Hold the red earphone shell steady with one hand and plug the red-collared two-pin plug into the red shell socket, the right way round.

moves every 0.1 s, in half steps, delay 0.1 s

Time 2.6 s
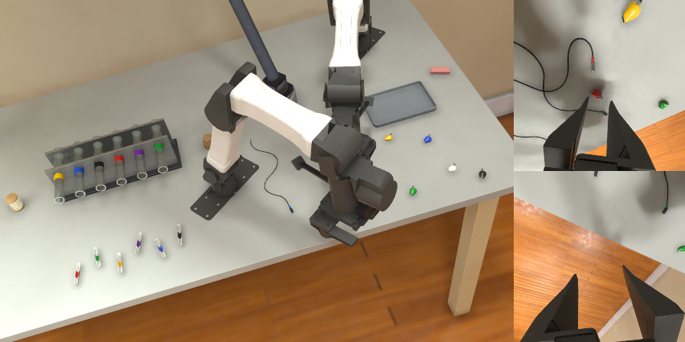C550 R496754419499600502563499577075 L514776474498599486583494445035

L495532503502492501500
L495536503502492501500
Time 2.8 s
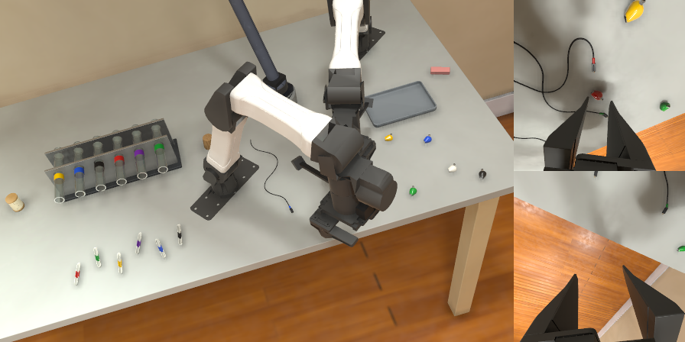C550 R496754419499600502563499577075 L514778474498599486584494446035

L495530503502492501500
L499524502500494502481
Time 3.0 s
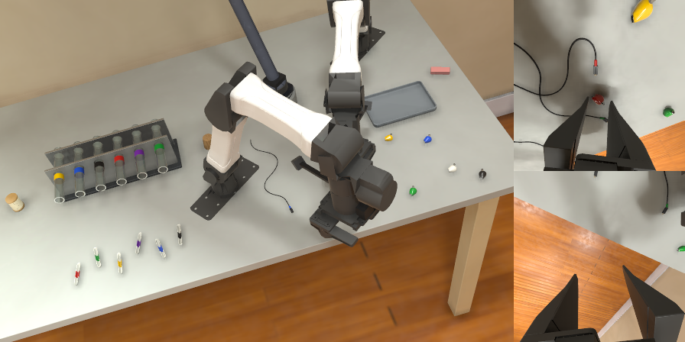C550 R496754419499600502563499577075 L513780474498599487586495448035

L496516501
hold
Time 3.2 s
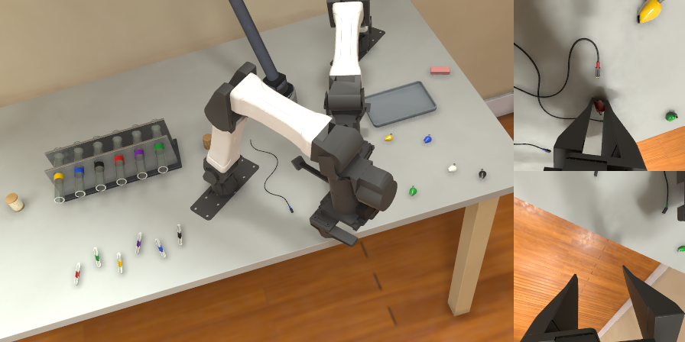C550 R496754419499600502563499577075 L513781474497599487586496449016

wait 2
L500500500
L500482500
L503468503502486501500
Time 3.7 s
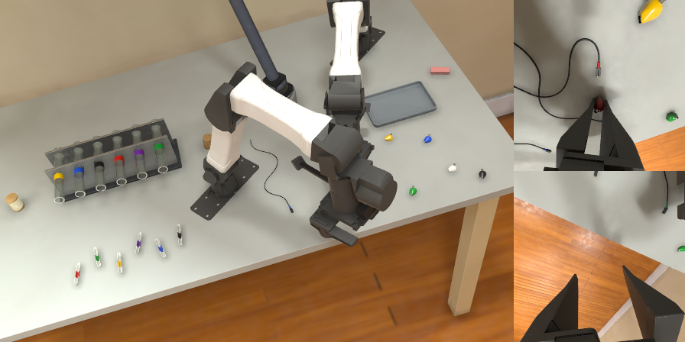C550 R496754419499600502563499577075 L513781474497599487586496449016

L513462501503464503500
L535468500505434505500
